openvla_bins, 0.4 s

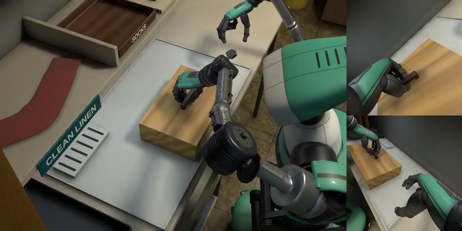R 226 -284 1443, 2 89 46, -100 5 -5, 62, tips 15 8 124, 23 85 125, 7 85 125, -10 40 66, -21 39 60. L 50 -64 1307, -8 65 76, 86 43 -28, 15, tips 14 -30 124, 21 -61 125, 4 -60 125, -13 -59 122, -28 -59 109. Base. Camera 1866, 0 -65 -76

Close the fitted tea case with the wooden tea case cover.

128 128 128 128 128 128 164 128 128 128 128 128 128 128 128 128 128 128 128 128 128 128 127 119 109 128 132 132 121 129 140 128 128 114 128 128 114 128 128 113 127 129 112 128 128 128 128
